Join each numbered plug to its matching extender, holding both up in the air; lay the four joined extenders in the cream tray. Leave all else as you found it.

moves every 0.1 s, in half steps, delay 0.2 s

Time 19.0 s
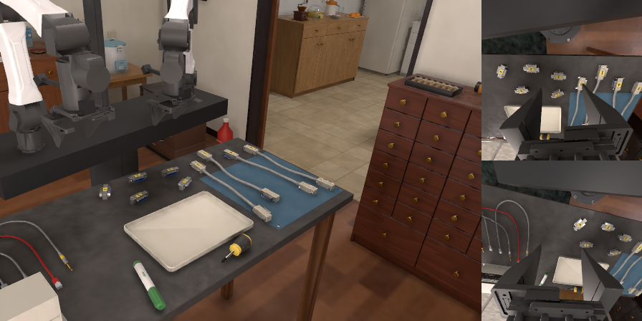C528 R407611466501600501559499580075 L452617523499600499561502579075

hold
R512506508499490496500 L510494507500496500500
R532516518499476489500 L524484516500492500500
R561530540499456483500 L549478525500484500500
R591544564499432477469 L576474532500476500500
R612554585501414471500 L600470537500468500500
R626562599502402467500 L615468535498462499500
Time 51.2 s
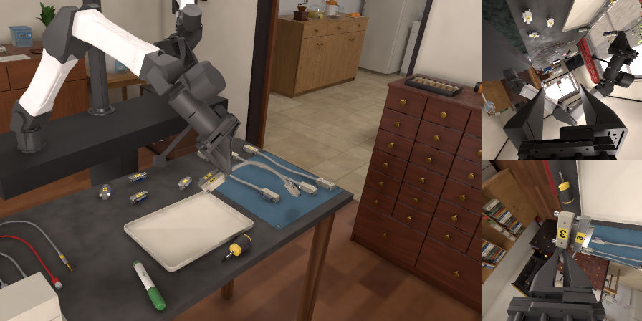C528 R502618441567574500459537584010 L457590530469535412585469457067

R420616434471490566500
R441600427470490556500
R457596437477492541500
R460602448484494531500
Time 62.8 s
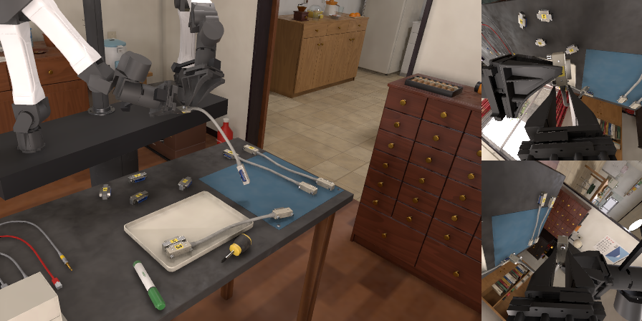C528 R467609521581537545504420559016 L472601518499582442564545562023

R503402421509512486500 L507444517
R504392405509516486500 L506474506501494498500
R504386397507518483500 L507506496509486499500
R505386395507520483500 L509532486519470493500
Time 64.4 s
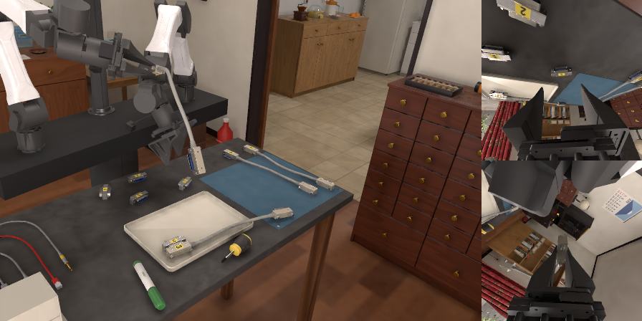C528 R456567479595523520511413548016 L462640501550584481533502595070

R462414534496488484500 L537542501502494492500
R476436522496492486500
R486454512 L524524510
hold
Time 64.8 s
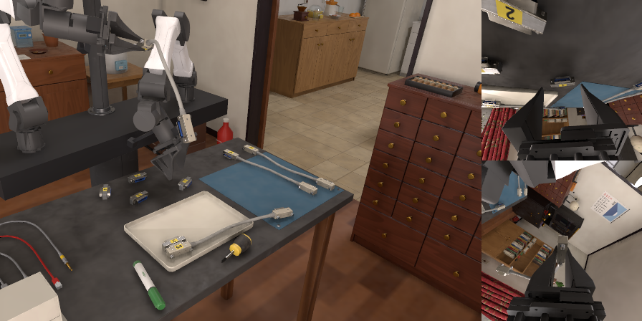C528 R450556484595518525504413548016 L465648500554583483530500595070

hold
hold
L519528506
L522536503504500495500
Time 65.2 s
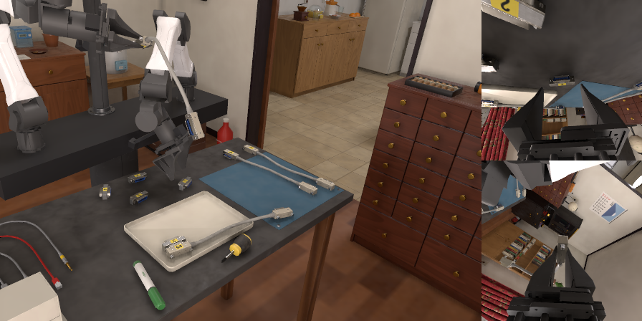C528 R449555485595518525503412548016 L466648500554582483529500596070

L525548499502502499500
L528556498501502502500
L529560501503502503500
L529562507
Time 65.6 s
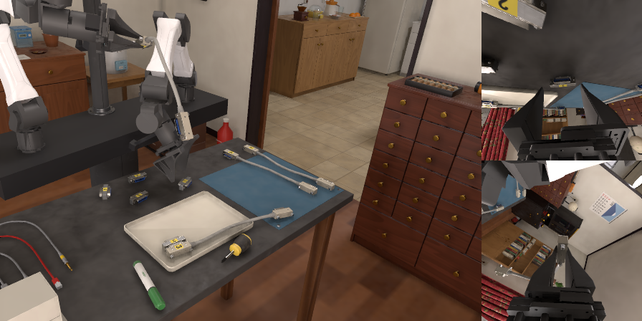C528 R449555485595518525504412548016 L467650499554582482530501596070

L522556511508502502500
L515550513510502503500
hold
hold
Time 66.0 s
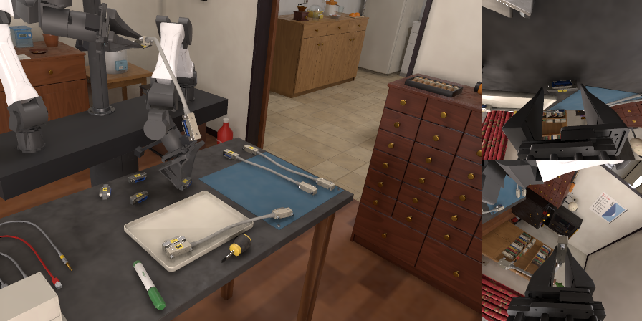C528 R449555485595518525504412548016 L471654498554582483529501596070

hold
L503526509505500504460
L503526509505500504460
L505526512506500502460
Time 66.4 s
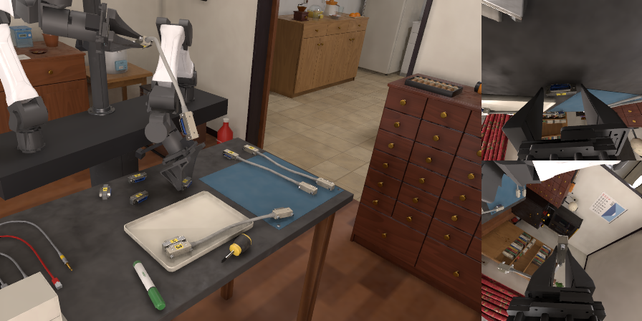C528 R449555485595518525504412548016 L471655499554582483529501596065

L505526512508500502490
L505526512508500502490
L505526512508500502490
hold
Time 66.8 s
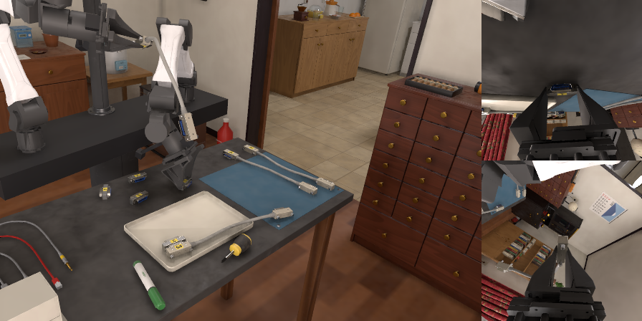C528 R449555485595518525504412548016 L471655498554582483529501596054

hold
hold
hold
hold
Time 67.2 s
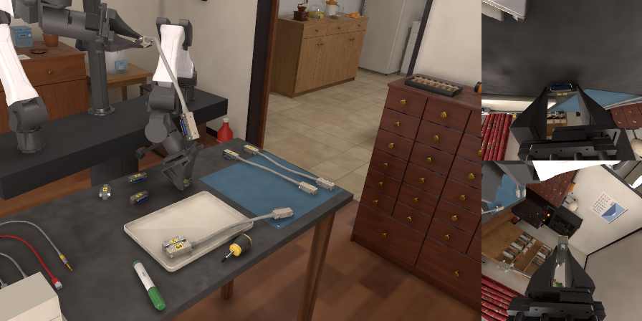C528 R449555485595518525504412548016 L471655498554582483529501596054

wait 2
L504482501501500502500
L504440495497504503500
L505418510504516507500
R494466505 L508400528510532514500
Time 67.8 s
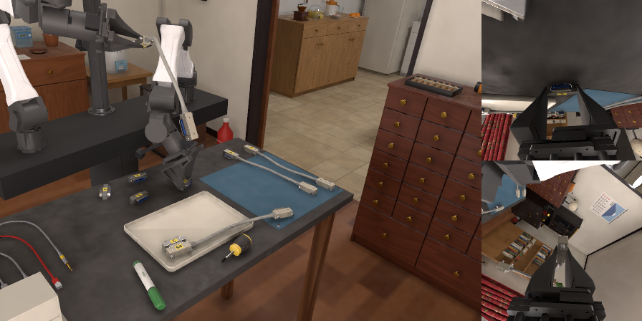C528 R449555485595518525503412548016 L471655498554582483529501596054

R503474505491498487500 L527372534509554519500
R511482512490498484500 L549360544508574523500
R519494533488494478500 L573364562508588523500
R529510557487488473500 L583372569503600518500
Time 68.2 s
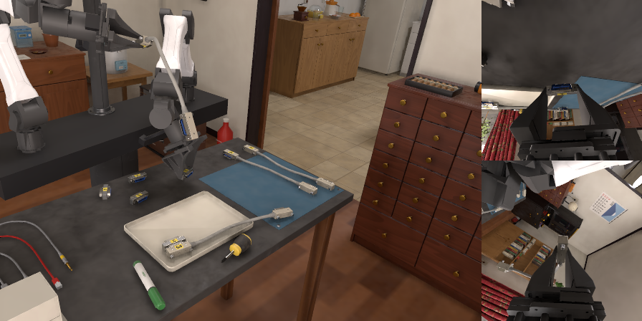C528 R449555485595518526503412548016 L473642502546586478543500590054

R536540588490480472500 L573380568496608511500
R540560608492474472500 L550384563489612503500
R540574617494472473500 L520388552483616495500
R538582614497474476500 L500390542476618489500
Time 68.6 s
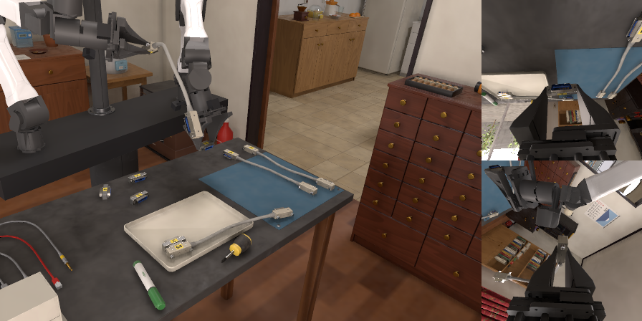C528 R453563496592514535495413548016 L487625512529589465572503569054

R539578598499480483500 L484394537472616483500
R539562579500488487500 L477400533469614478500
R539518556499494483500 L470406530465610472500
R541476538496498478500 L460410528464608468500
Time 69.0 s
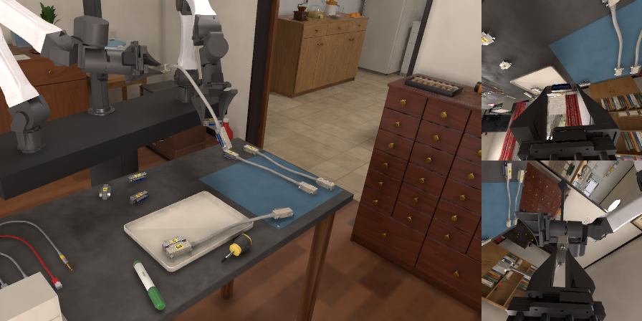C528 R456579512586515548490412546016 L487612518515585449594504534054

R535460521 L443416522461608465500
R528458511496502478500 L426420515457608464500
L419424513455606461500
L419428511454600461500
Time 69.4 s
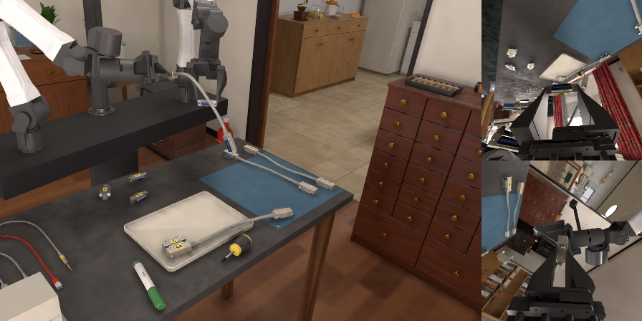C528 R459584519584515552488412545016 L482599524496574433599492485054

L424432508454590459500
L434432505455576461500
L448426492460556467500
L457422476466536473500
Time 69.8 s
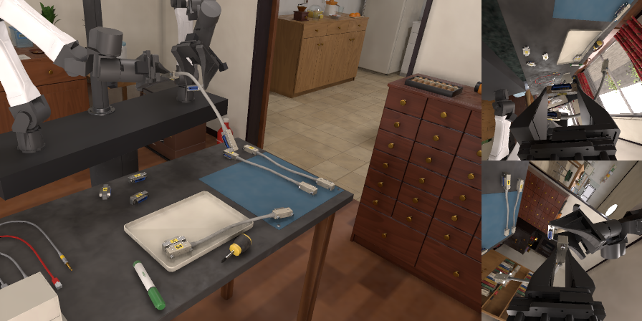C528 R459584518585514551487412546016 L474591526481564426586474456054

L462442465477522485500
L467464463487510494500
L480470464490504499500
L491476468492502500500
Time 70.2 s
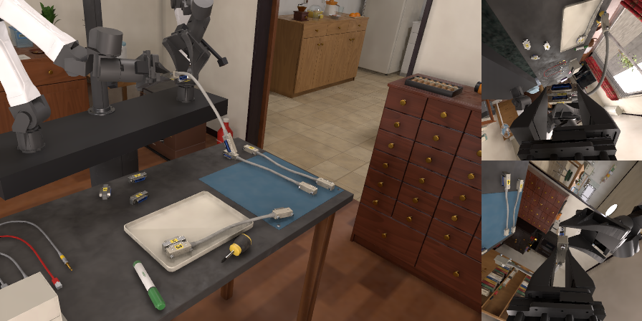C528 R459584518585514551487412546016 L466584525473558423573461444054

hold
hold
hold
hold
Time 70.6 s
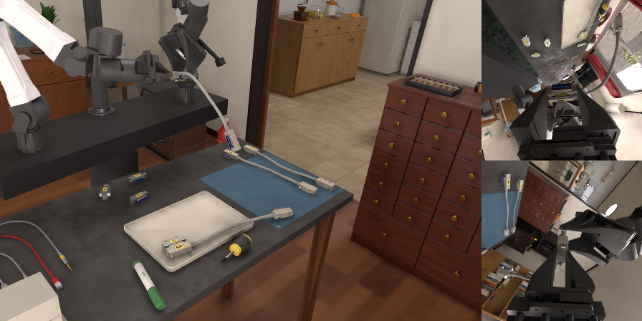C528 R459584518585514551487412546016 L465585524472558424573461444054

hold
L499476483
hold
hold
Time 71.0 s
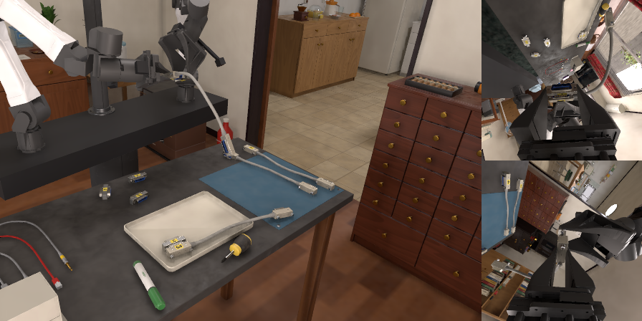C528 R459584518585514551487412546016 L465584524472558423573461444054

hold
hold
hold
hold
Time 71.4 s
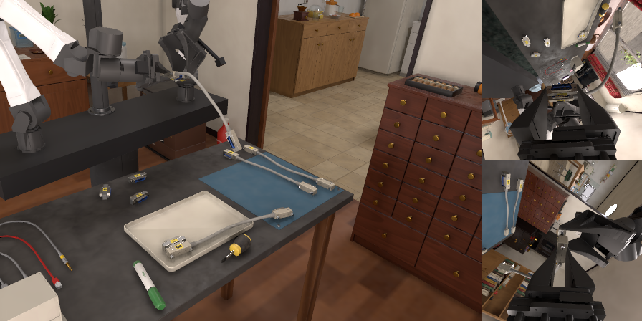C528 R459584518585514551487412546016 L465584524472558423573461444054

hold
hold
hold
R515468500498504487500 L493482489494504498500
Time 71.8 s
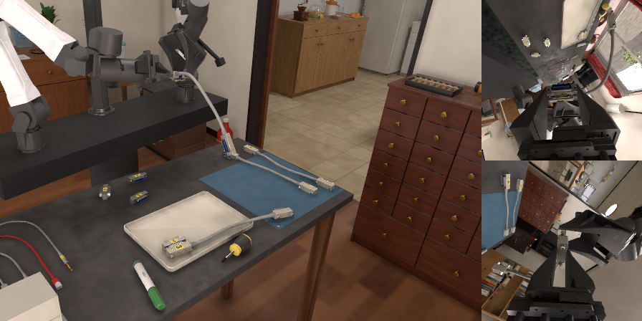C528 R459583518585514551487412546016 L465584524472558423573461444054

R513476500495506488500 L487486494494510498500
R514478502
R511478504 L487486494
L487486494494510498500
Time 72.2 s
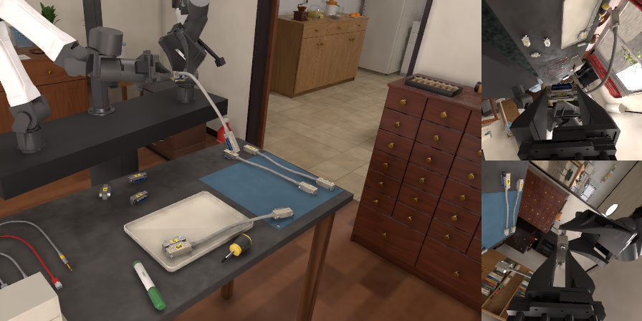C528 R460584519585515550488412546016 L465584524472558424572461443054

R510476503
hold
hold
hold
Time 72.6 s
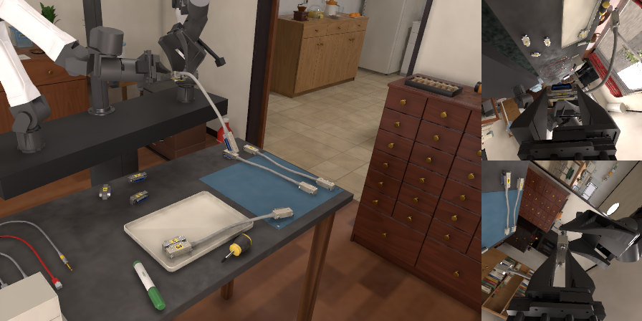C528 R460584519586515549488412547016 L465584524471558424572460443054

hold
hold
hold
hold
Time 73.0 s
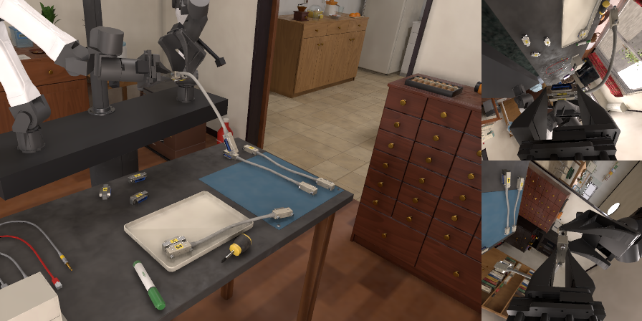C528 R460584519586515549488412547016 L465584524471558424572460443054

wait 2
R506476502497500489500 L487488496
R503476503497498489500 L483490495498506499500
L478490495
L475490494496508501500
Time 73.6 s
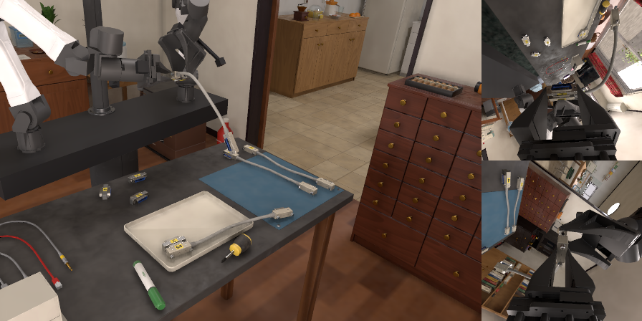C528 R460584519586515549488412547016 L465584524471558424572460443054

R503478503 L476480489491510501500
R502480507499496491500 L476470482486512504500
R496478513499492489500 L482468478485510502500
R491474522500486487500 L489466476484508499500
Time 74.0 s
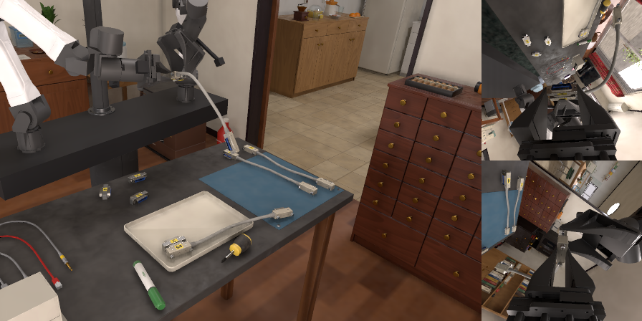C528 R460584519586515549488412547016 L464584523471558424571460442054

R485470529502480488500 L494466473482506499500
R481468536502478486500 L497464470
R482468538502476486500 L490458465478508497500
R485472541502478488500 L481450461473512500500
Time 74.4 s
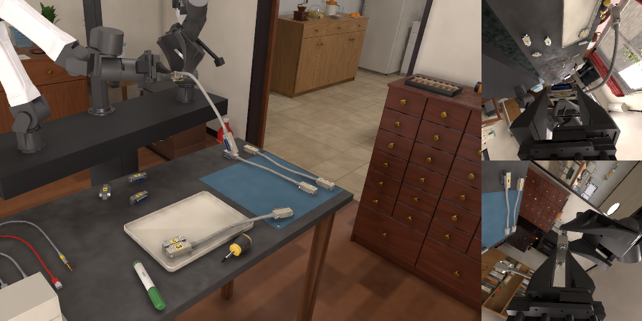C528 R460584519586515549488412547016 L464584523471558424571460442054

R496478534499484489500 L462438459470520503500
R506486527499490491500 L446428458466528508500
R507488525499492491500 L444426458466530508500
L444426458
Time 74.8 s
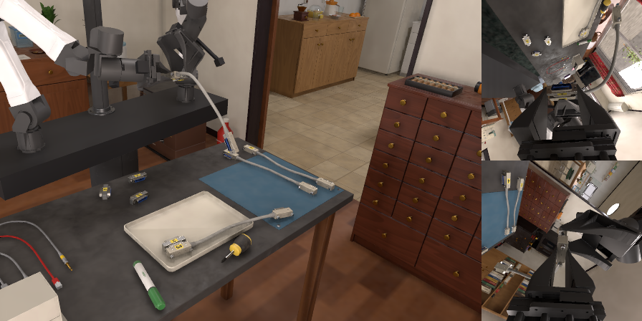C528 R460584520585515550488412547016 L464584523470557424571460442054

R507486525
hold
hold
R507490538498488493500 L415382444446546513500
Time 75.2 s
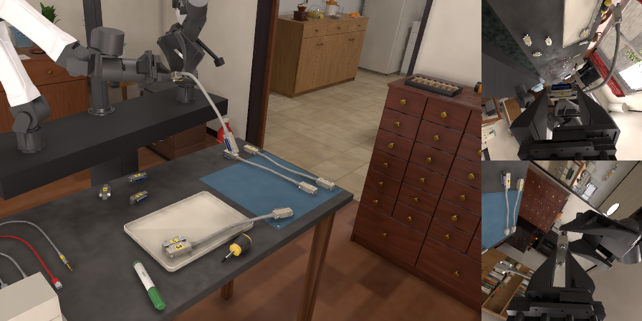C528 R460584520585515550488412547016 L463584523470558424571460442054

R509496553499484496500 L385342433426562515500
R509504567498482499500 L357306429411578517500
R508510576499480502500 L334274426396592518500
R508512578499480502500 L324260425390596518500
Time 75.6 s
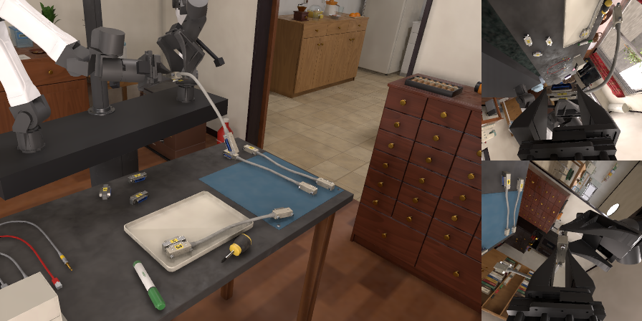C528 R460585521585515550488412547016 L463584524469558424571461441054

R506510575499478502500 L318250423385600519500
R501508571 L318248425
R500506567500478500500 L324258425390596517500
R499500546499484498500 L359308427412576515500
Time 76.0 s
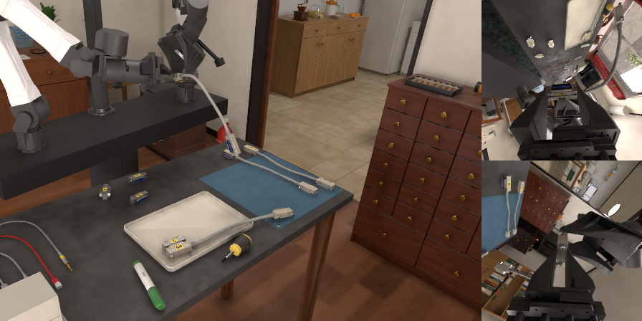C528 R461586522585516550489412547016 L463584524469558424572462441054

R497492522499488496500 L402368432438550510500
R498480506499494491500 L446426456465526504500
R501468490498498487500 L486476483490506499500
R501460484496500484500 L508504502501494496500
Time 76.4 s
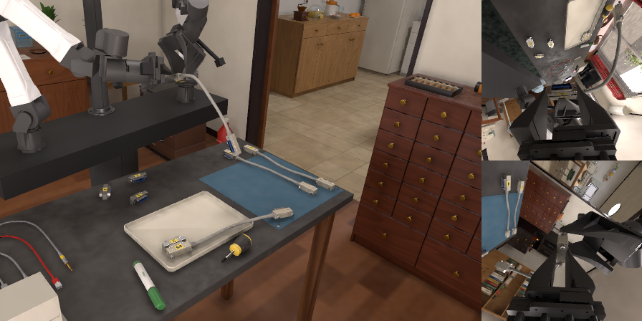C528 R462586522585516550489412547016 L463585524469559425571462441054

R501458482497500482500 L519518514510490495500
R502462488496500484500 L506504506503494497500
R501468498498498487500 L494488494494502500500
R500470500 L488484492492504500500
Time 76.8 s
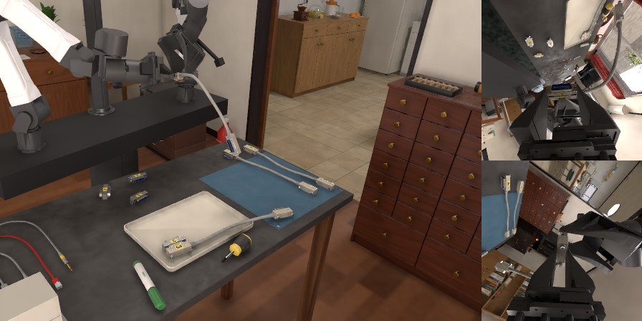C528 R462585521585516550489412547016 L464585525471560425572462442054

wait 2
R500470500498498487513 L490484491492504500500
hold
L490484491
hold
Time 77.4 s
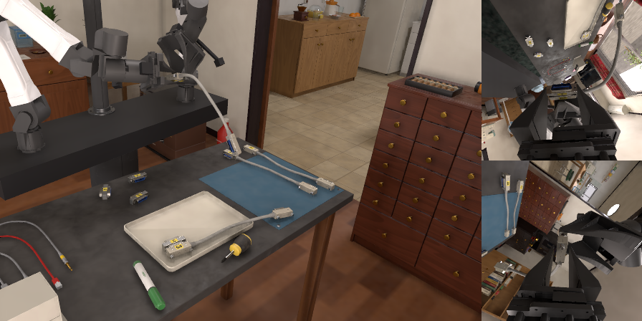C528 R462585521586515550489412547029 L464585525470559425571462441054

R494488498497496495500
R484512497499496504500
R470522495499494510500 L499476483488498498500
R455524488501494511500 L513464471485490495500
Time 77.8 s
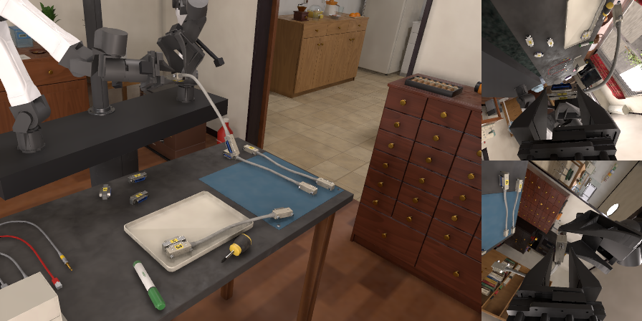C528 R462585521585515550488412547029 L464585525470559425572462441054

R443522482 L534460452485476493500
R436514476 L559466430488456490500
R444508479500496506500 L589476402493434489500
R459504483499498502500 L612484373493414488500
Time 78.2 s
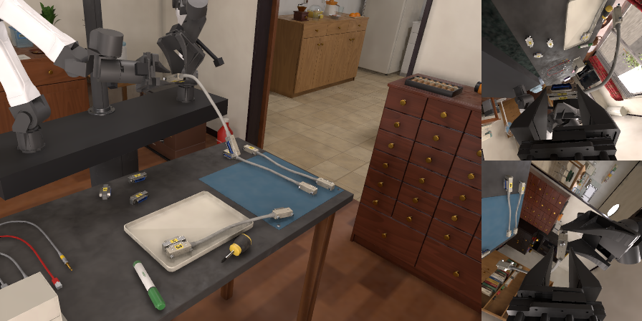C528 R457586518585516550490412546029 L465586524475561425575463445054

R471508491 L627494359492398485500
L635504353490390484500
L636514356487388481500
L635522359481388480500
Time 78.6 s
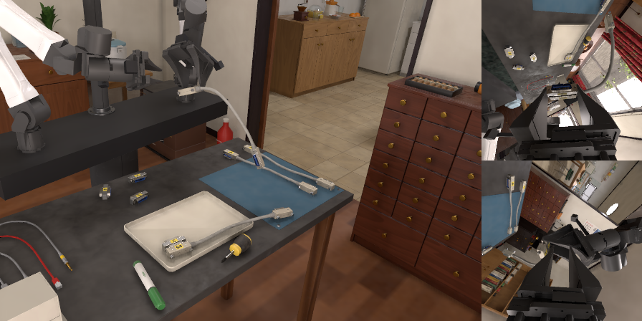C528 R453584516586515550489412546029 L478592509504568426588463471054

L630530364478390476500
L620542369474396475500
L601556376475410478500
L572574388477428485500
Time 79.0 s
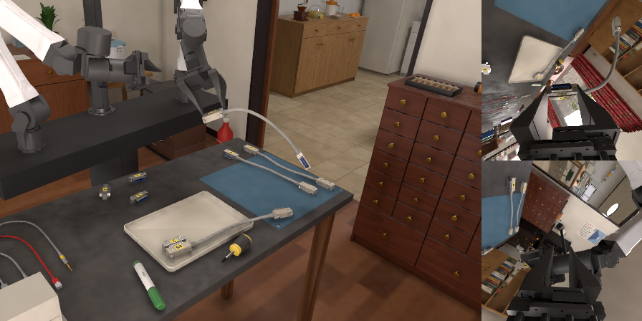C528 R453584516585516550489412546029 L494602491541567437589457512054

L529594411485450502500
L477614439494470521500
L432620454497484543500
L398612458497490564500
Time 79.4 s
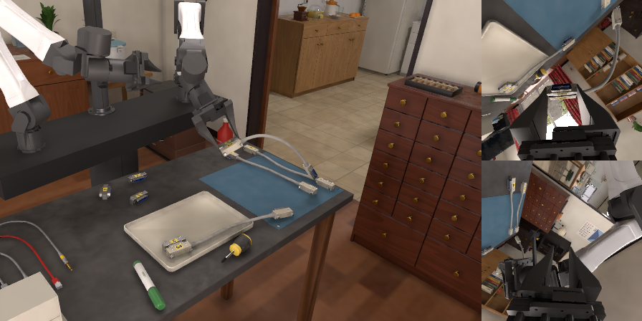C528 R453584516585516550489412546029 L501617478557564448583457536054

L382600449492494573500
L385590444488494574500
L404584443489494564500
L427584446487496548500
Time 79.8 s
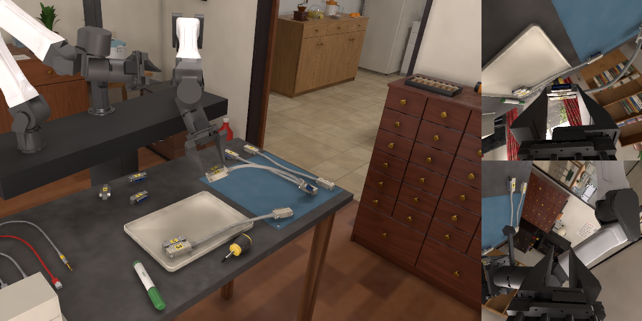C528 R453584516585516550489412546029 L489632472540576449590479539054

L444582449489498534500
L455578461491500522500
L463574470493500517500
L467574484496500511500
